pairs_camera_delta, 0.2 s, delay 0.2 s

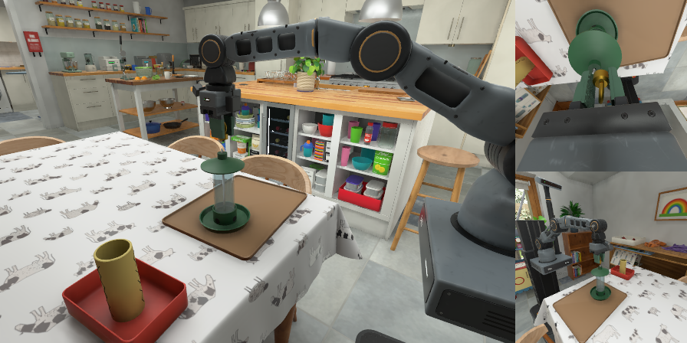R -90 -103 687, -1 91 41, 57 -33 75, 25. Camera 444, 1 -92 -40

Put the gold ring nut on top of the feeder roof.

position x=-2 y=+20 z=-9 rotation rx=-0.3 ry=-1.1 rz=+0.0 grip=-25
